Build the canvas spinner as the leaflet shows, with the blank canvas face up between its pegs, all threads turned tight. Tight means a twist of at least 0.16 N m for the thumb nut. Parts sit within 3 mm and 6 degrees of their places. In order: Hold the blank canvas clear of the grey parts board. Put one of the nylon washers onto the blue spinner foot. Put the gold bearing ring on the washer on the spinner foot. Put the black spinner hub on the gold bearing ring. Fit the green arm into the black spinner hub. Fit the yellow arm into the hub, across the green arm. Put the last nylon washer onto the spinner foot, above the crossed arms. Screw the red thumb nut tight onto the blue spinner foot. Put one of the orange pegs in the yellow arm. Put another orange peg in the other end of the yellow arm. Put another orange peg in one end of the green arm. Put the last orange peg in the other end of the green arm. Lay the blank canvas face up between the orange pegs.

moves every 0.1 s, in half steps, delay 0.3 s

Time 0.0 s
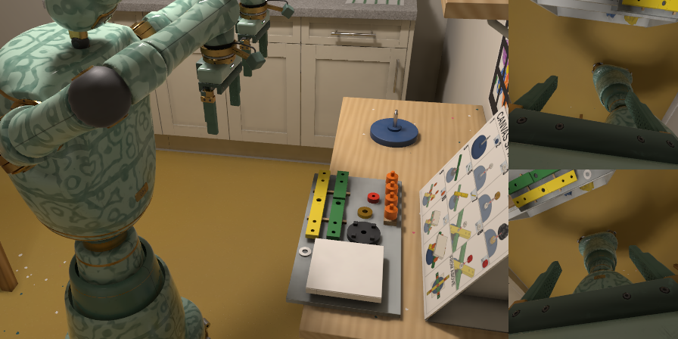C536 R477641492500600500466500406110e435596434 L493650574501600501466501406110e470615640

hold
B501504496
B505516486
L499500502 B510530473
R505500506 L505502506 B514543462
B516551455
B517553453
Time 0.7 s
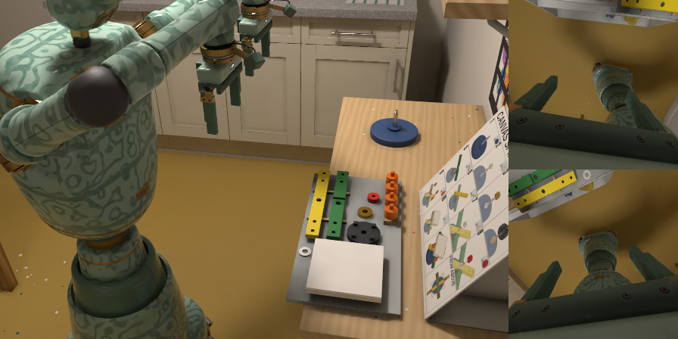C536 R477641492501600500463500407110e435596436 L496649573501600501464501407110e474615641

B517550455
B514541464
B509527476
B503512489
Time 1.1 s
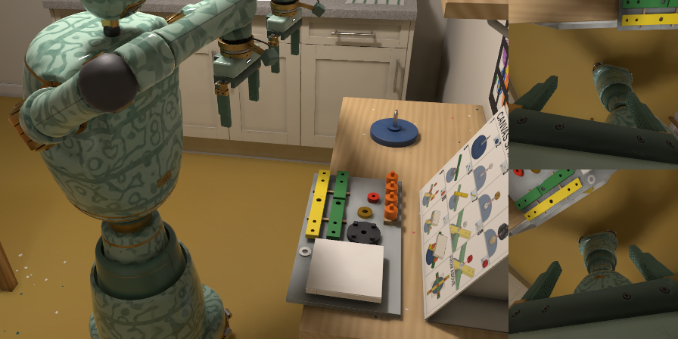C536 R486641498500600500452500412110e435596446 L515650576501600501452501412110e499615645

hold
hold
hold
hold
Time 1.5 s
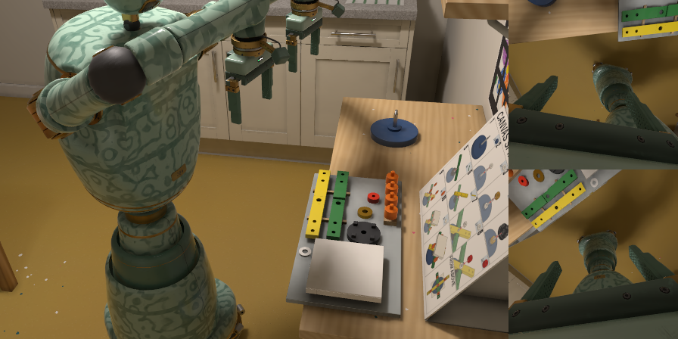C536 R490642500500600500447500416110e437596452 L524650576500600500447501415110e515615646

hold
hold
hold
hold
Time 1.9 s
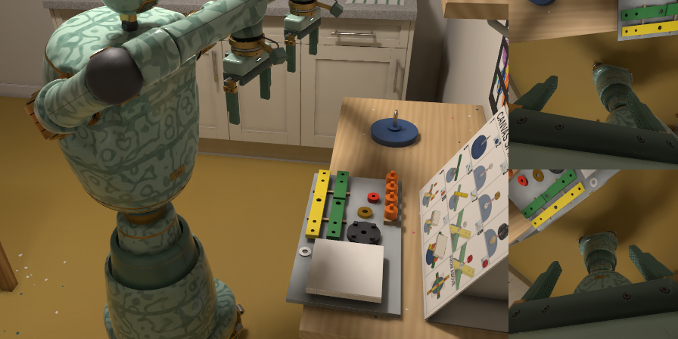C536 R490641500500600500447500415110e436596452 L523650576501600501447501415110e515615646

hold
R476512478500514500460 L500500500500500500460
R449526455500528500460 L498498499500500500460
R434534437500536500460 L496498499500500500460
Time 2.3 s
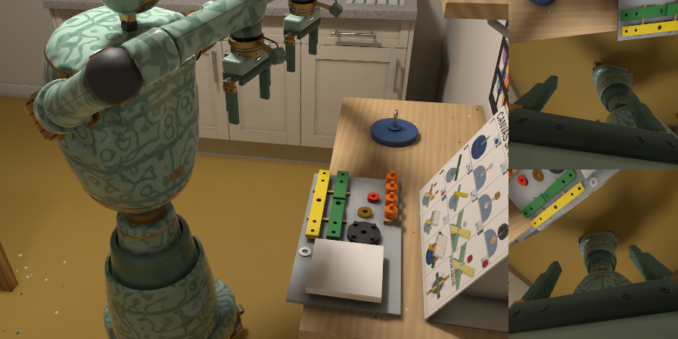C536 R490641500500600500447500415110e436596452 L523650576501600501447501415110e515615646

R432534437500538500462 L496498499500500500460
R433534439500538500500 L499500502500500500460
R434536437499540502500 L501500503500500500483
R432536437499540502500
